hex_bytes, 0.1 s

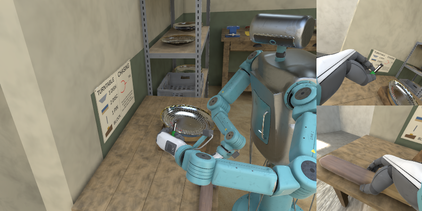R 159 790 818, -11 88 -46, -97 0 23, 43, tips 15 18 124, 24 76 125, 7 76 125. L 18 470 727, 16 31 94, 95 20 -23, 6, tips 14 -33 123, 24 -55 125, 4 -54 124. Base. Camera 811, -3 44 90, 100 6 0

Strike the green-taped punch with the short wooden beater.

80E8047E9800800800B4C800800800800800800800800800800800800800800800FFF800800800800800800800800800800800800
